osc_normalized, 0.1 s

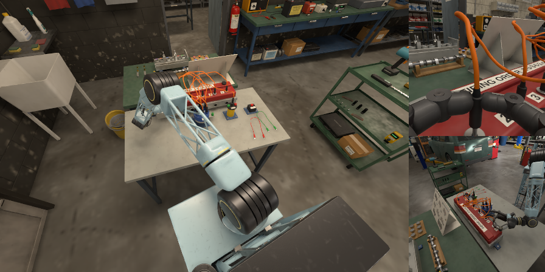R 964 19 202, 66 -75 -5, -75 -66 -1, 7, tips 0 -16 156, 30 95 176, 0 14 159, -30 95 177. Base. Camera 6 171 973, 53 -27 -81, -45 -89 0

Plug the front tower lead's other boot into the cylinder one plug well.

[0.000, -0.002, -0.017, 0.000, 0.000, 0.000, 1.00, 0.000, 0.000, 0.000, 0.000, 0.000, 0.000, 0.000, 0.000, 0.000, 0.000, 0.000, 0.000, 0.000, 0.000, 0.000]
